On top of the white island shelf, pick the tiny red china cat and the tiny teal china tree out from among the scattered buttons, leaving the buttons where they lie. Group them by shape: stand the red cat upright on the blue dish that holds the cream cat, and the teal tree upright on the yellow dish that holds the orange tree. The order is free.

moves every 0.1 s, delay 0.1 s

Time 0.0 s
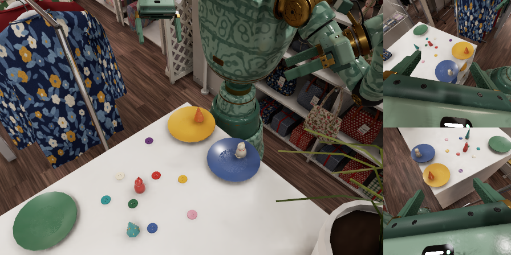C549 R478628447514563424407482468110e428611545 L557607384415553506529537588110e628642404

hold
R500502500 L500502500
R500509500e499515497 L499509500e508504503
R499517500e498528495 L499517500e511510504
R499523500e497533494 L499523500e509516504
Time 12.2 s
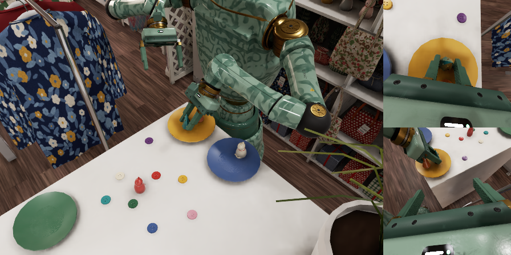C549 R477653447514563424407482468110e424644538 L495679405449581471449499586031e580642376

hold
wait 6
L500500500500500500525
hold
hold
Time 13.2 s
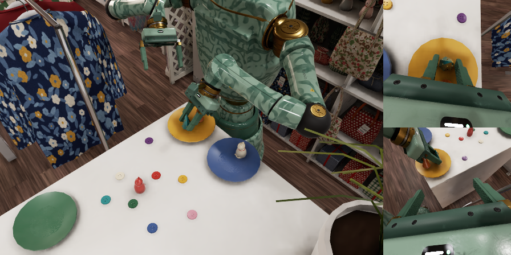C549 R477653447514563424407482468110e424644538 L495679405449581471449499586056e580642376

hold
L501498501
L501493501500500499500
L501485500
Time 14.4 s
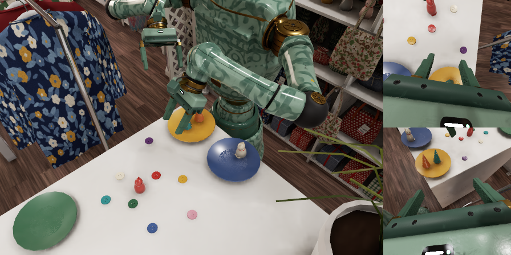C549 R477653447514563424407482468110e424644538 L483661381461588473441499581056e572632376

L476504455503495496500
L477504456503495496500
L478504457503494496500
L480504461502495496500
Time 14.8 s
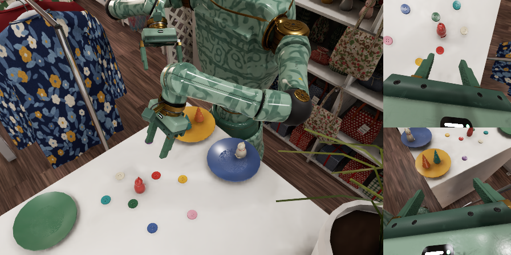C549 R477653447514564424407482468110e424644538 L474662364469592476436498577056e561630378

L485503471501497497500
L491501482500498498500
L496500491
hold
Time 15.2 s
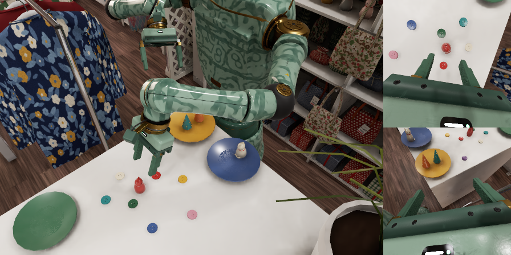C549 R477653447514563424407482468110e424644538 L469663355473593477434500575056e554628380

hold
hold
hold
L499506499
L497514497
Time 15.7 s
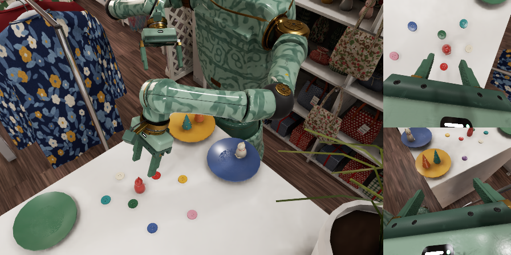C549 R477653447514563424407482468110e424644538 L469663355473593476434500575056e554629380

L493525494
L490532492
L491531492
L493524494500499501500
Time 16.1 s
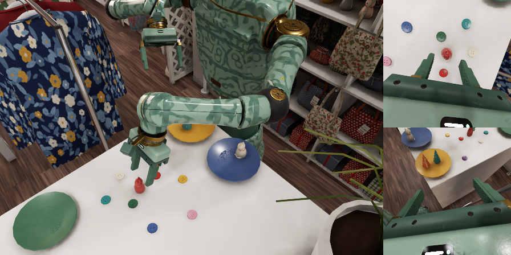C549 R477653447514564424407482468110e424644538 L466675352473593476434500575056e550635382

L495516496
L497510498
L499504499
hold
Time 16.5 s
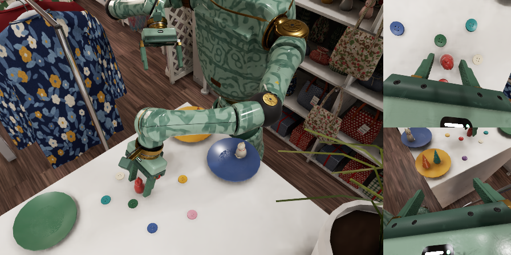C549 R477653447514563424407482468110e424644538 L464682350473593476433500574056e549638383

hold
hold
L500500501500500500471
hold
hold
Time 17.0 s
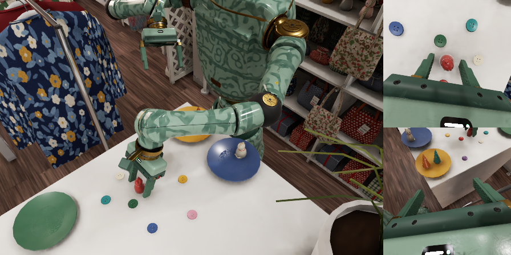C549 R477653447514563424407482468110e424644538 L464682350473593476433500574032e549638383

hold
L500495500
L501489500
L506480502
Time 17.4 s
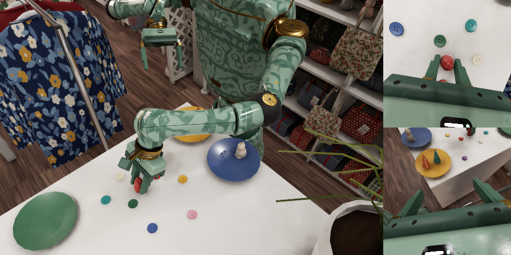C549 R477653447514563424407482468110e424644538 L464680350473593476433500574032e549637382

L516470505500499500500
L530470509500497500500
L543479513500495500500
L550489515501494499500
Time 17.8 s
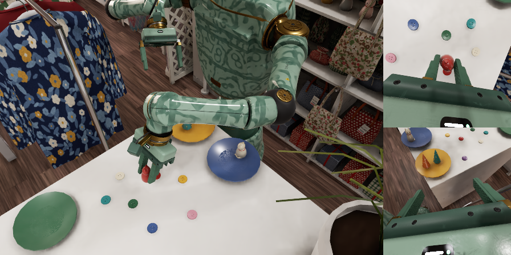C549 R477653447514563424407482468110e424644538 L475669354473593474430500571032e561632378

L552494515501493499500
L553495516501493499500
L553495516501493499500
L553495516501493499500
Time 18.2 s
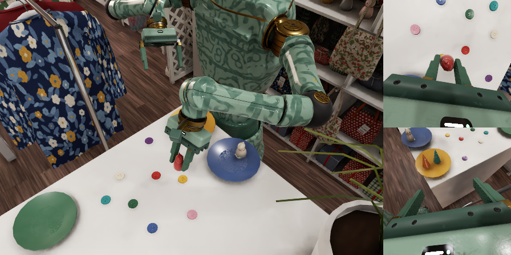C549 R477653447514563424407482468110e424644538 L500666361476593471422499563032e582631376

L553496516501493499500
L552496515501493499500
L551496515501493499500
L542496513500494499500
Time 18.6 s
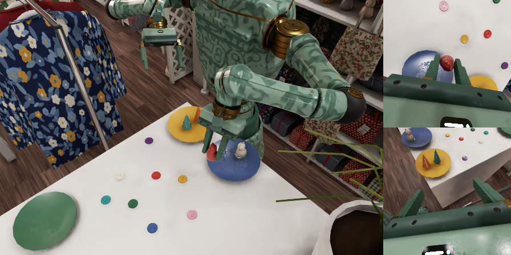C549 R477653447514563424407482468110e424644538 L520664367479593470417499556032e602630379

L530497509500496499500
L517499505501497499500
L507500502
hold
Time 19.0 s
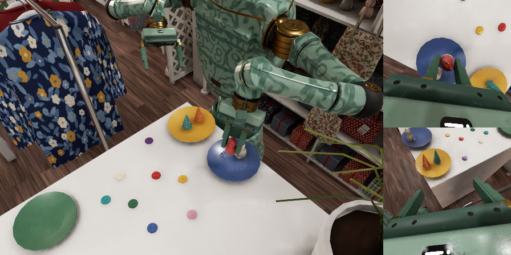C549 R477653447514563424407482468110e424644538 L528664369481593469414500552032e609630381

hold
L500506500
L500514500
L500525501
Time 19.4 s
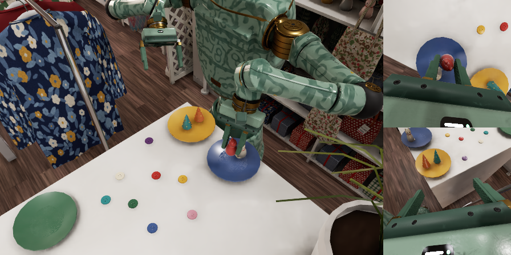C549 R477653447514563424407482468110e424644538 L528668369481593469414500552032e610631381

L501532501
L501528501
L500519500
L500512500
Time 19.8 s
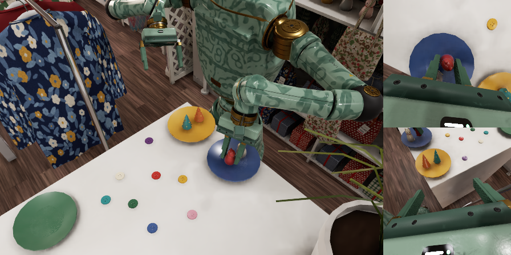C549 R477653447514563424407482468110e424644538 L528678369481593469414500552032e611634382

L500508501
L501504501
hold
hold
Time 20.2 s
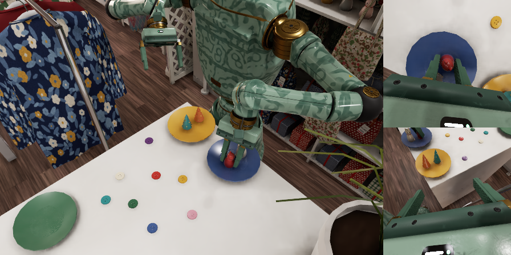C549 R477653447514563424407482468110e424644538 L528680369481593469414500552032e611634382

L500500500500500500500
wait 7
L500500500500500500524
hold
hold
hold
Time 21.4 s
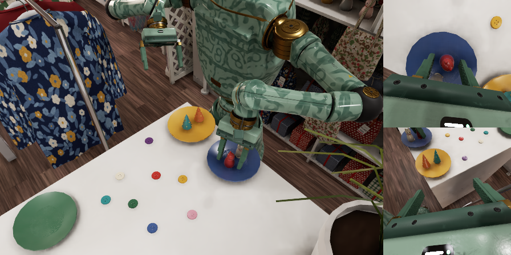C549 R477653447514563424407482468110e424644538 L528680369481593469414500552056e611634382

L501498501
L501493501
L501486501
L501475501
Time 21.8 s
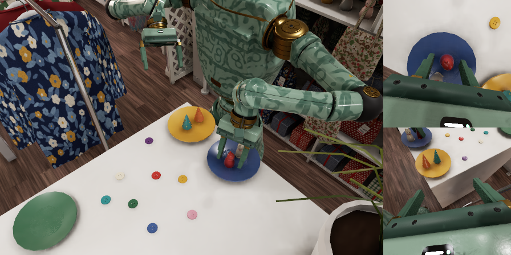C549 R477653447514563424407482468110e424644538 L528678369481593469414500552056e611634382

L501464502
L503457505
L505456508
L507459512
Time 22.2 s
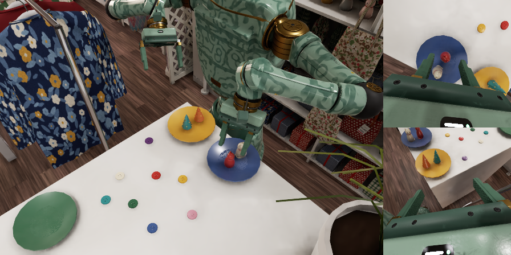C549 R477653447514563424407482468110e424644538 L529660371480593469414499552056e610629382

L508464513
L507474510
L504485507
L502493503
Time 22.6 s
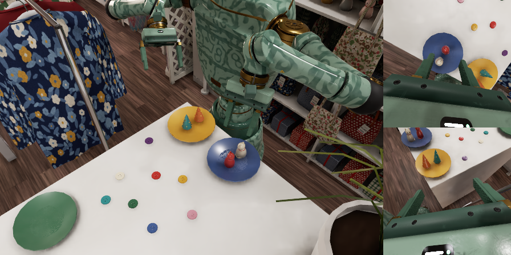C549 R477653447514563424407482468110e424644538 L532649376481593469414499552056e609626381

L501498501
hold
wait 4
L500500500500501500500
hold
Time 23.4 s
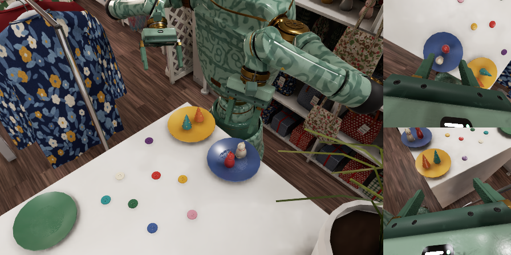C549 R477653447514563424407482468110e424644538 L532648376481593469414500552056e609625381

hold
L500499501
hold
hold
